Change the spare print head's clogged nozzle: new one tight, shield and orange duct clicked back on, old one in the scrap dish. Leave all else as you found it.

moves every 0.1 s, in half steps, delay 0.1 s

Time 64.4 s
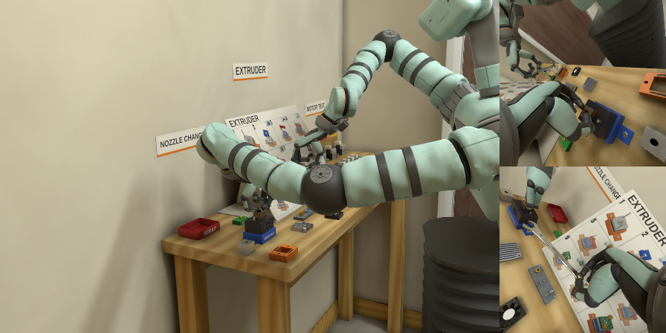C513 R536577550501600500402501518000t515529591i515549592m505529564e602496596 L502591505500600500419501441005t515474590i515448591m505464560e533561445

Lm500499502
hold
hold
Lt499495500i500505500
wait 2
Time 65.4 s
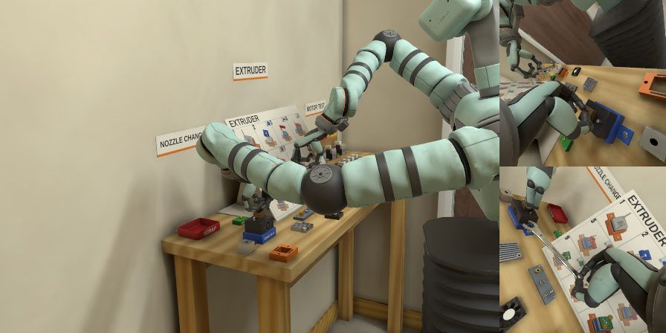C513 R536577550501600500402501518000t515529591i515549592m505529564e602496596 L502591505500600501419501441001t514471590i515453592m505463562e533561445

Li501503498m500500498
Lt501496499i501504498m500500497
L503496497
Lm500500498
Lt500495498i500505497m500500498
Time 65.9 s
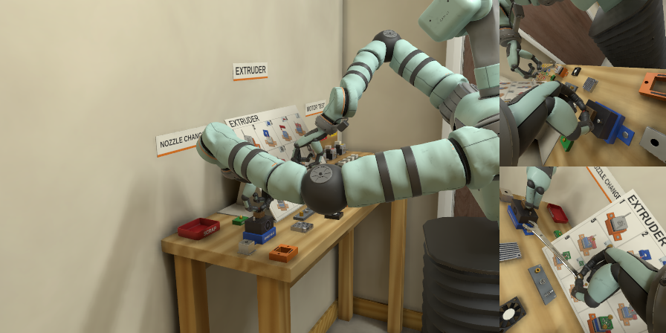C513 R536577550501600499402501518000t515529591i515549592m505529564e602496596 L502591505500600500419500441000t515471590i516453592m505463559e533561445

Lm500500498
L503498497t501494498i501506497m500500498
hold
Lt501493497i501507496m500500498
hold
Lt501491496i502509495m500500498
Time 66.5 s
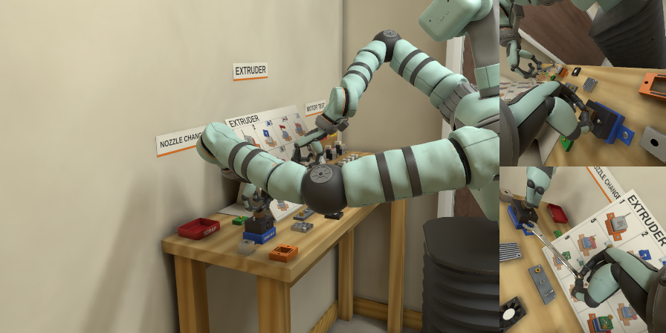C513 R536577550501600499402501518000t515529591i515549592m505529564e602496596 L502591505500600500419500441000t514471590i515453592m506463556e533561445

hold
L503498497499474501500
L501500496499430501500m500499498
L501500496500400500500
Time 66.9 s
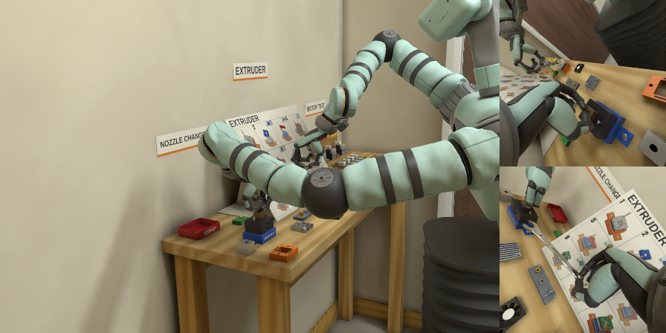C513 R536577550501600499402501518000t515529591i515549592m505529564e602496596 L502591505500600499429499429000t514470590i517454592m506463555e533562443

L501500493500390500500
L501500493503390500500e520544432
L503500494503388500500
L503500494501388501500e513520462
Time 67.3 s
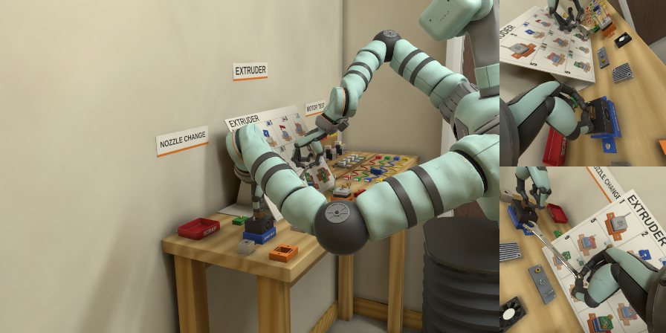C513 R536577550501600499402501518000t515529591i515549592m505529564e602496596 L501591505500600499504499400000t514470590i517453592m506462553e536572426

L503500494501390501500
L504500496503390500500
L504500496503388500500e493496527
L506500497500388500500
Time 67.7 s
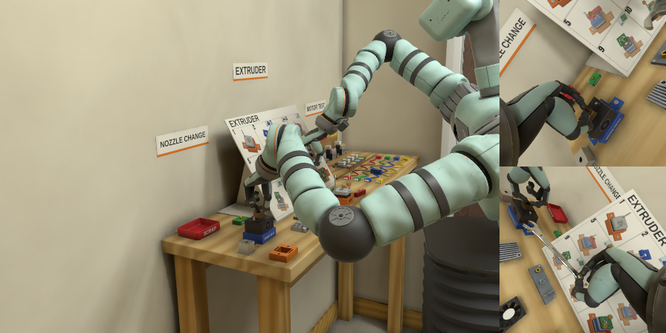C513 R536577550501600499402501518000t515529591i515549592m505529564e602496596 L501591505500600500578499437000t514469590i518453592m506462553e537573422

L507500496500388500500
L506500497500390500500
L507500501500392500500t502493496e476408566
L507498499500416503500e471380545
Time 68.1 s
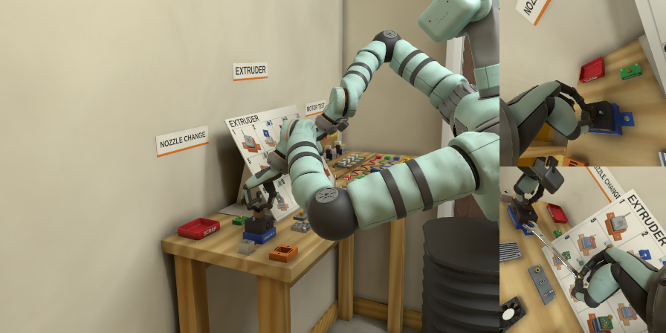C513 R536577550501600500402501518000t515529591i515549592m505529564e602496596 L502591505501600500599499517000t514469590i518452592m506462553e534569435

L504498496500458503500
hold
L503498497500498500500
hold
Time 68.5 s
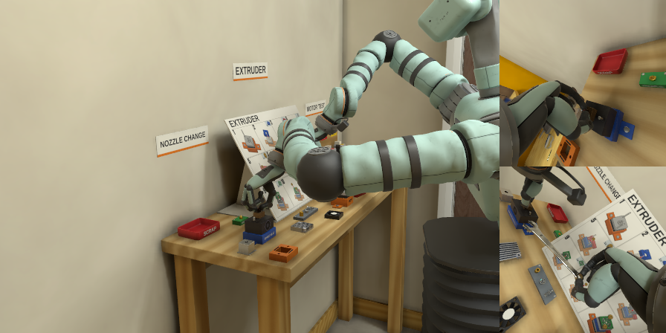C513 R536577550501600499402501518000t515529591i515549592m505529564e602496596 L502591504499600500590500544000t515469590i518453592m506462553e531553440

hold
Lt501496498i499506497
L504498499500502500500t499500500i500501500e500496500
L504498499499506499500t500501500i500499500
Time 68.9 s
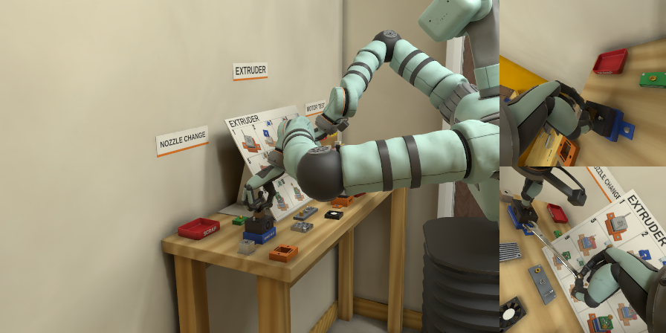C513 R536577550501600499402501518000t515529591i515549592m505529564e602496596 L502591504500600500590500544000t515470590i517453592m506462553e531553440

L504498499500514500500t500502500i501498500
L504500499501554499500t500503500i500497500
L501500499501594499500t500503500i500497500
L499498496500610500500t500501500
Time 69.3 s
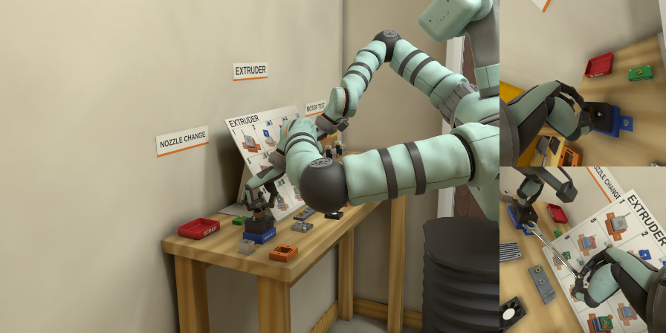C513 R536577550501600499402501518000t515529591i515549592m505529564e602496596 L502591505501600500599499516003t515472590i517449592m506462553e531557436

L500496497501616501500i501499500
L500496500501618501500
L499498499501618501500i499498500m500501503
L500498500503616500500i498499500m500501504
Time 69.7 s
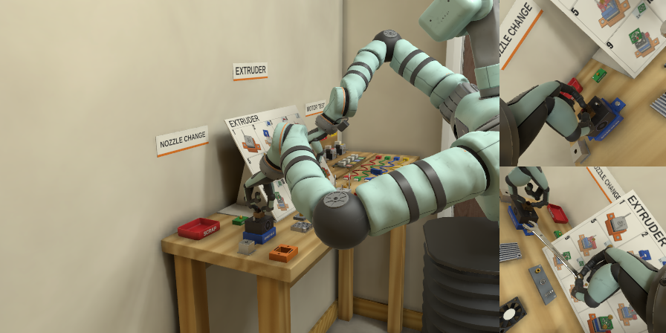C513 R536577550501600500402501518000t515529591i515549592m505529564e602496596 L502591504501600499575498434004t515472590i518448592m506462553e535567421

L499496501503616500500i499499500m500501504
L499496501503614500500i499499500e496502535
L501496501501614499500
L504496501500616500500t500501500i499500500m500500502
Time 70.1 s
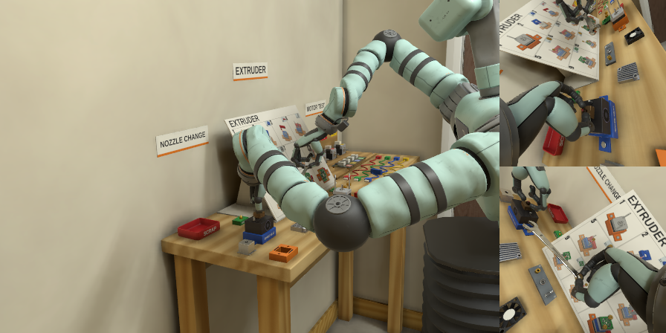C513 R536577550501600500402501518000t515529591i515549592m505529564e602496596 L501591505501600499496499400004t515472590i516447592m505463557e535568421

L506496503501616501500m500500502
L506496503501616501500m500500503
L504496501500608500500t500500501
L503494500500566500500
